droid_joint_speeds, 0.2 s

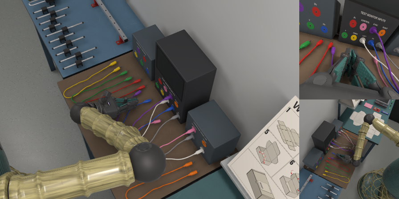R joints 93 19 56 120 10 97 125, 721 30 31, 95 -7 -30, -8 -100 0, 2. Torso joints 615. Camera 367 -743 1333, 27 48 -83, 87 -49 0

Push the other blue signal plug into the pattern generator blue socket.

[0.01, 0.01, 0.00, 0.00, 0.00, 0.00, 0.00, 0.81, 0.000]
